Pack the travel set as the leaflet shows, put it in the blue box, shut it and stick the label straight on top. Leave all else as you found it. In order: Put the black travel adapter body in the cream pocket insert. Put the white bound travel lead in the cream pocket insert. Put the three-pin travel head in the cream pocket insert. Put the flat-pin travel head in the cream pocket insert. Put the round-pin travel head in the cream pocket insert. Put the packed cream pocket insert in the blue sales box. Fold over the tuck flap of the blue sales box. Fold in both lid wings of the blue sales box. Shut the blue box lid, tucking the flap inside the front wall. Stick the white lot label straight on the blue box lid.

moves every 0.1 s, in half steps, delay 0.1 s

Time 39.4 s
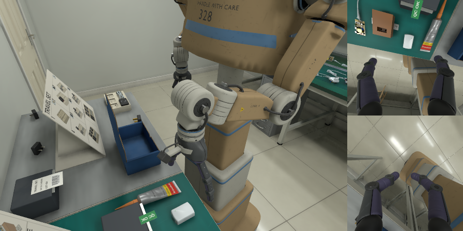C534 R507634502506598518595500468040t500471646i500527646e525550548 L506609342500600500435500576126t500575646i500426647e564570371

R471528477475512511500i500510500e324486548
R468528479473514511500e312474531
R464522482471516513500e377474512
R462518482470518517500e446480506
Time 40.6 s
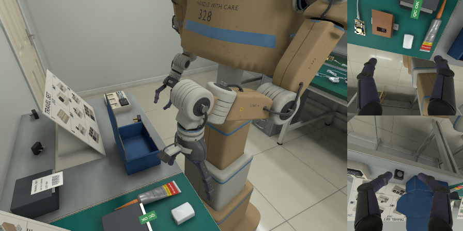C534 R475634478446576464561506421058t500463646i500537646e511553550 L506609342500600500435500576126t500575646i500426647e564570371

R455498461471538544500
R458506464472536541500
R462512468476534539500
R471514475481528532500
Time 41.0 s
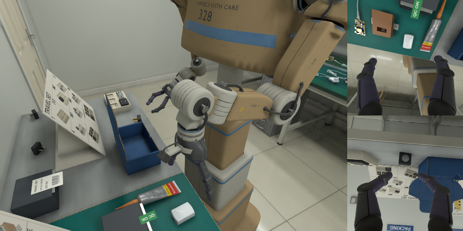C534 R465635470418548469537503407058t500463646i500537646e524565531 L506609342500600500435500576126t500575646i500426647e564570371

R480514482487520524500
R487510489492514515500
R493504495495508509500
hold
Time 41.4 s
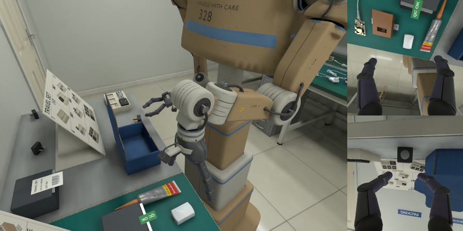C534 R461637467409534475526500404058t500463646i500537646e527570518 L506609342500600500435500576126t500575646i500426647e564570371

hold
hold
hold
R500500500
R496506500
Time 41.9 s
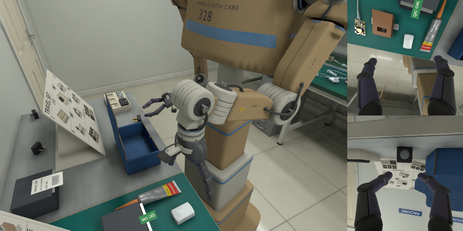C534 R461637467409534476526500403058t500463646i500537646e527570517 L506609342500600500435500576126t500575646i500426647e564570371

R492514499500498500500
R486526498
R479538496500496500500
R479540496
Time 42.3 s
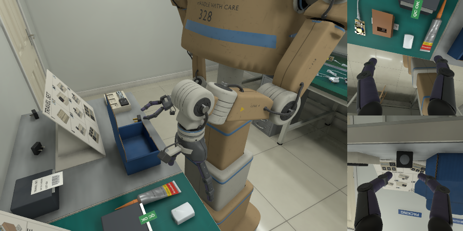C534 R458643467410534474528500404058t500463646i500537646e525573513 L506609342500600500435500576126t500575646i500426647e564570371

R482534498
R488524497
R494514499
R498504500
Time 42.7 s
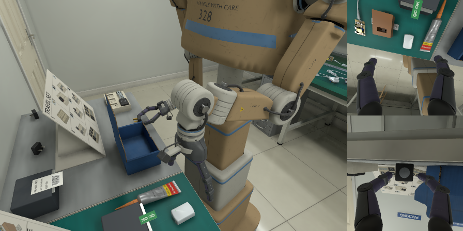C534 R454649466410534473528500404058t500463646i500537646e522575507 L506609342500600500435500576126t500575646i500426647e564570371

hold
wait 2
Rt500505500i500495500
hold
Rt500505500
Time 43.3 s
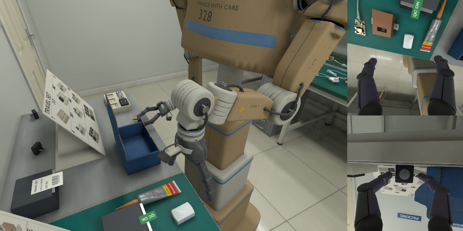C534 R454649466410534473528500404054t500465646i500535646e522575507 L506609342500600500435500576126t500575646i500426647e564570371

Rt500505500i500495500
Rt500505500i500495500
Rt500505500i500495500
Rt500505500i500495500
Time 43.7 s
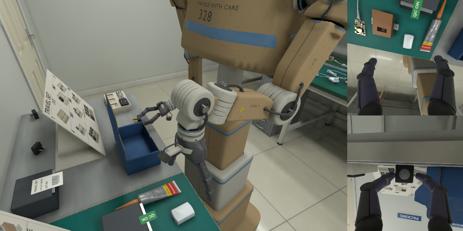C534 R454649466410534474528500404042t500471646i500530646e522575507 L506609342500600500435500576126t500575646i500426647e564570371

Rt500502500i500495500
Rt500502499i500497499
Rt500506498i500491498
Rt500510497i500486496
Ri500486496
Rt500510498i500485496
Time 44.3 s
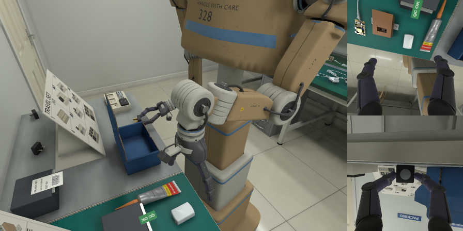C534 R454649466410534474528500404037t500473646i500527646e522575507 L506609342500600500435500576126t500575646i500426647e564570371

hold
hold
R498488500t500510497
R496478500502500498500
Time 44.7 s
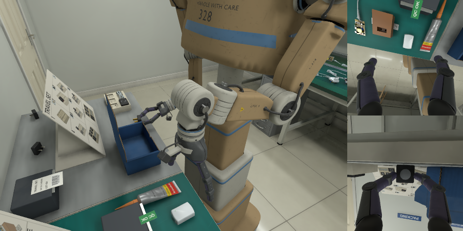C534 R454649466410534474528500404037t500473646i500527646e522575508 L506609342500600500435500576126t500575646i500426647e564570371

R488470499505498493500
R479468496509498487500
R467466494514498478500
R455466491519496472500
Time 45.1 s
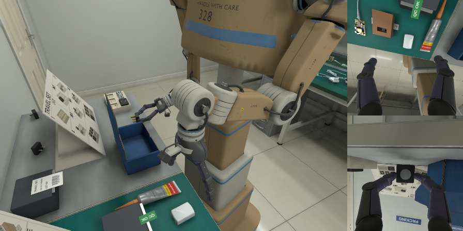C534 R451643465413542475529503404037t500474646i500527646e518572519 L506609342500600500435500576126t500575646i500426647e564570371

R442470488522494463500
R433474491525494457500
R431476496529496454500
R428474500531496450500
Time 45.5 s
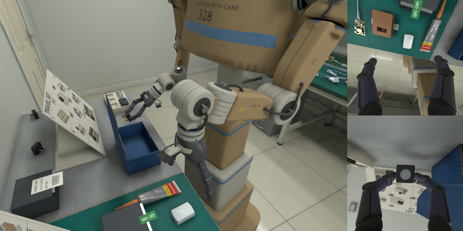C534 R438638463429568482534511407037t500474646i500527646e504572525 L506609342500600500435500576126t500575646i500426647e564570371

R428468506530498448500e430512464
R425458516531502450500e456524426
R431456532529502450500
R441460545524504447500
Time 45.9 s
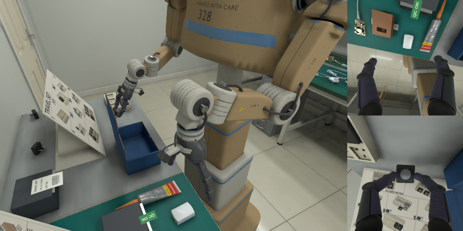C534 R422632466458591499540518410037t500474646i500527646e493576512 L506609342500600500435500576126t500575646i500426647e564570371

R450472558520504443500
R459486565516506446500
R468498574512506446500
R479510579508506449500
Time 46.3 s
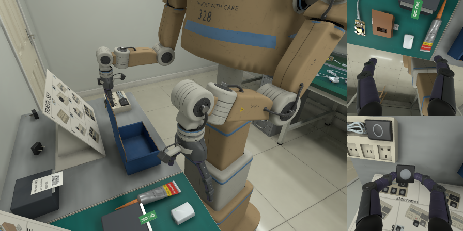C534 R412628479496599513545513411037t500474646i500527646e476574495 L506609342500600500435500576126t500575646i500426647e564570371

R488518570503506457500
R495522559502506468500
R500520538502504478500
R501516526500502486500
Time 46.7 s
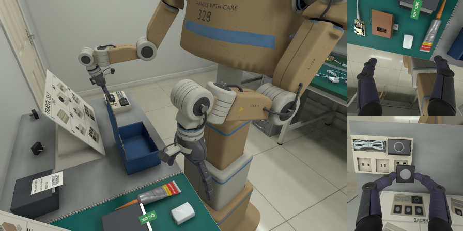C534 R410632493526595515543502410037t500474646i500527646e461566495 L506609342500600500435500576126t500575646i500426647e564570371

R503506512499502494500
R504500504
hold
hold
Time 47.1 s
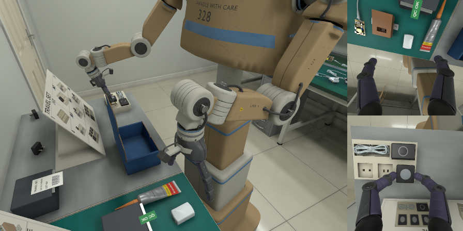C534 R410634496531594514542499409037t500474646i500527646e459565495 L506609342500600500435500576126t500575646i500426647e564570371

hold
hold
R504494500
R506494499
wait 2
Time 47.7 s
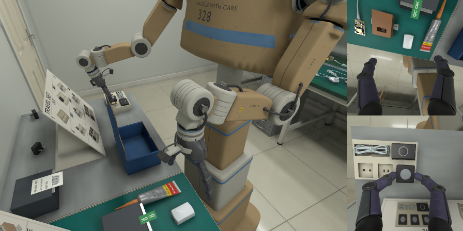C534 R410634496530594514542500409037t500474646i500527646e460565495 L506609342500600500435500576126t500575646i500426647e564570371

hold
hold
R502500500500498498500
R502504500
R502506500498498498500
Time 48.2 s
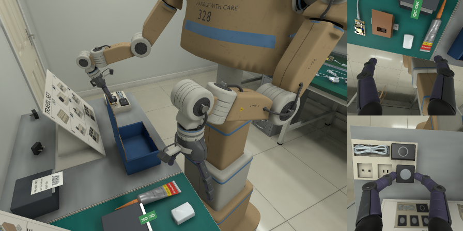C534 R410635496531594514543499410037t500474646i500527646e458564495 L506609342500600500435500576126t500575646i500426647e564570371

R502506500496500498500
R502506500496500498500
R502506500
R504508500
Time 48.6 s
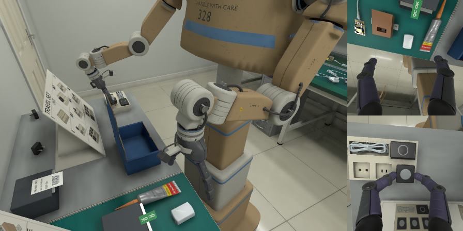C534 R410637496533594512544496410037t500474646i500527646e457563495 L506609342500600500435500576126t500575646i500426647e564570371

R504508500
R502506500
R502506500500500500500
R504508500
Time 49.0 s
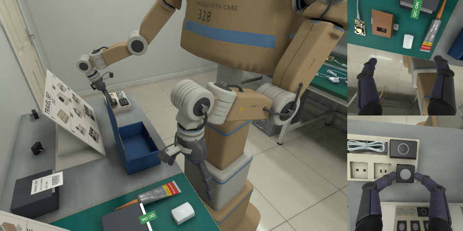C534 R410640496533594512544496410037t500474646i500527646e455561494 L506609342500600500435500576126t500575646i500426647e564570371

R504506502
R504506502
R504506500
R504504500
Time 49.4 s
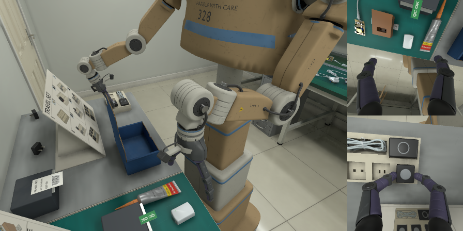C534 R410642496533594512544496410037t500474646i500527646e454560494 L506609342500600500435500576126t500575646i500426647e564570371

R504500500
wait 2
Rt500507498i500489497
Rt500502499i500496499
Rt500499500i500501500
Rt500497500i500503500
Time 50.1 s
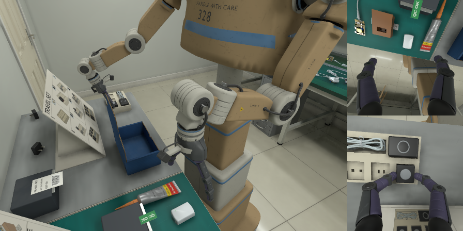C534 R410643496533594512544496410038t500473646i500528646e453560494 L506609342500600500435500576126t500575646i500426647e564570371

Rt500497500i500503500
hold
Ri500501500
Ri500499500
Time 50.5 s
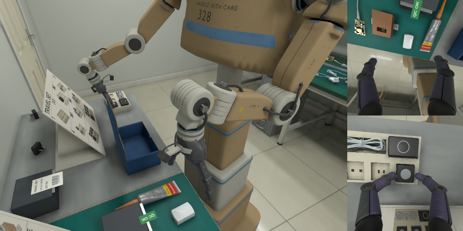C534 R410643496533594512544496410044t500471645i500531646e453560494 L506609342500600500435500576126t500575646i500426647e564570371

Ri500499500
R504486500t500498501
R504474502
R504458502
R506450499i500501500
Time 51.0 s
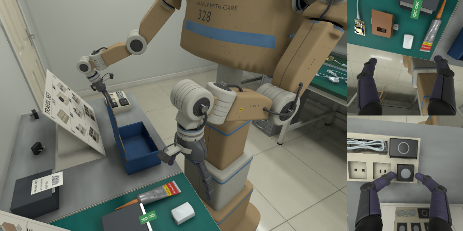C534 R410638496532594512544496410045t500469646i500530646e456562495 L506609342500600500435500576126t500575646i500426647e564570371

R506454499
R506468499
R504480500
hold
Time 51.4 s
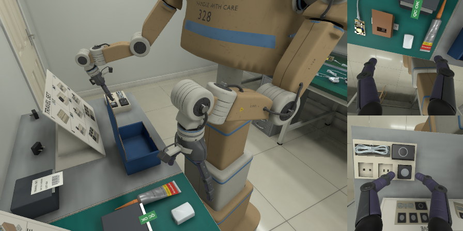C534 R410632496532594512544496410046t500469646i500531646e458564495 L506609342500600500435500576126t500575646i500426647e564570371

hold
B500500499
B498499494
B495496486
B492493476
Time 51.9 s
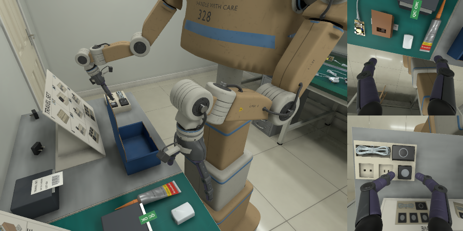C534 R411632498533594512542496410046t500469646i500531646e459564498 L504609343500600500436500577126t500575646i500426647e563570372

B488490466
B485487455
B482485447
B478483439
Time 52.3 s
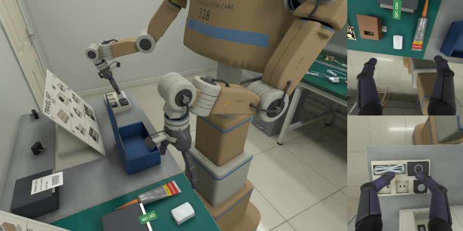C534 R419632521534594508532496405046t500469646i500531646e469564518 L495609357500600500445500584126t500575646i500426647e555570379

B476482434
B475480428
B473479422
B471478419
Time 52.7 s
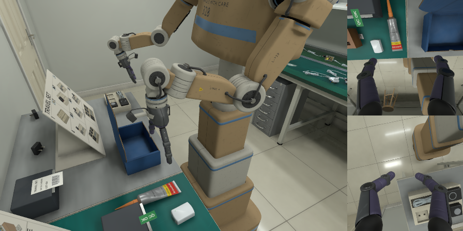C534 R441632559535594501512496401046t500469646i500531646e489564547 L481609383500600500463500593126t500575646i500426647e545570393

B471478419
B472478420
B471478419
B472479423
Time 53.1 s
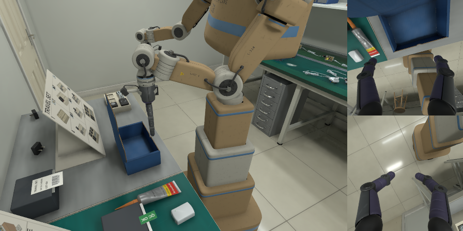C534 R475632597534594492488496401046t500469646i500531646e520564574 L472609416500600500487500599126t500575646i500426647e536570411

B474480428
B476481433
B479483440
B482486449
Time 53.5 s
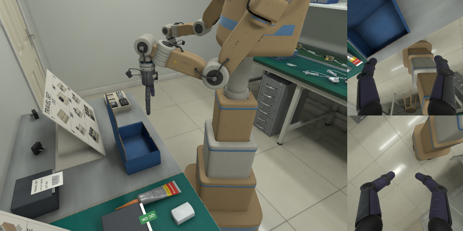C534 R512632623531594485467496406046t500469646i500531646e549564590 L472609447500600500508500600126t500575646i500426647e533570428

B485488456
B489490466
B492493477
B495496487
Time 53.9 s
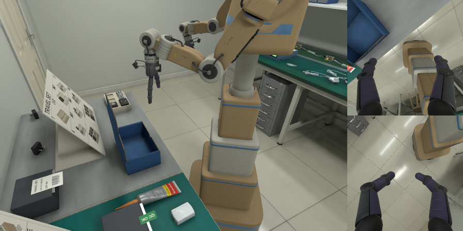C534 R536632634530594481456496410046t500469646i500531646e566564596 L474609464500600500520500598126t500575646i500426647e533570437

B499500494
B504504491
B510509482
B515513472
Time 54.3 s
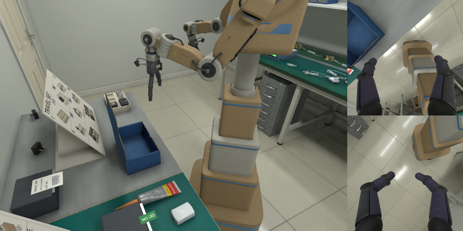C534 R540632635529594481453496412046t500469646i500531646e567564596 L473609467500600500523500597126t500575646i500426647e529570437

B520517462
B525522452
B530526443
B533528437
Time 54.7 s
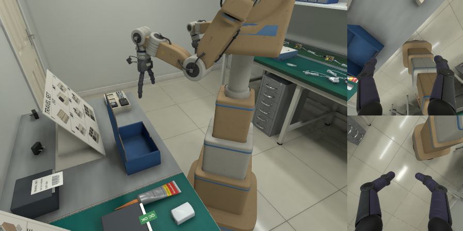C534 R547632634526594477443496418046t500469646i500531646e570564591 L459609476500600500535500594126t500575646i500426647e510570439

B536530431
B540533425
B541534423
B542534420
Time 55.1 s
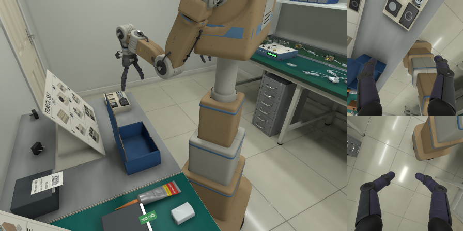C534 R559632629521594472427496432046t500469646i500531646e572564582 L440609493500600500554500584126t500575646i500426647e481570448

B543534419
B543535419
B540534423
B539532426
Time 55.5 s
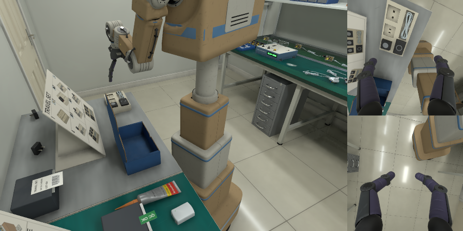C534 R571632622514594468413496452046t500469646i500531646e573564573 L423609518500600500572500569126t500575646i500426647e452570463

B537530430
B533528437
B530525443
B525522451
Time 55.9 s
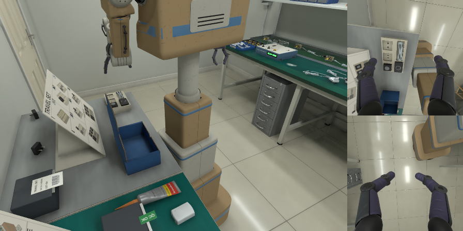C534 R579632613507594466405496470046t500469646i500531646e572564565 L414609541500600500585500553126t500575646i500426647e432570481

B520518461
B515513472
B510508482
B504504491
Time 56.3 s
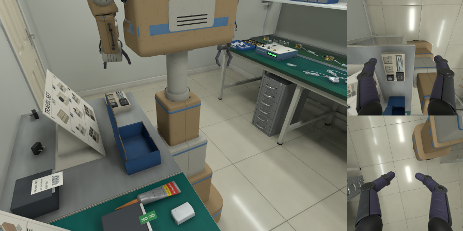C534 R583632608503594465402496480046t500469646i500531646e571564561 L410609554500600500590500544126t500575646i500426647e424570490

hold
hold
hold
hold
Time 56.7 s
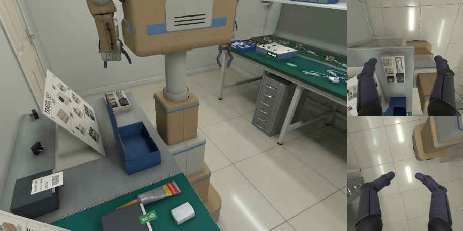C534 R584632607503594465402496481046t500469646i500531646e571564561 L411609555500600500590500543126t500575646i500426647e423570491

hold
R500506496e500506504 L500508496e494506503
R500522496e503520506 L500522496e490522503
R500536496e503532508 L500538496e488536503
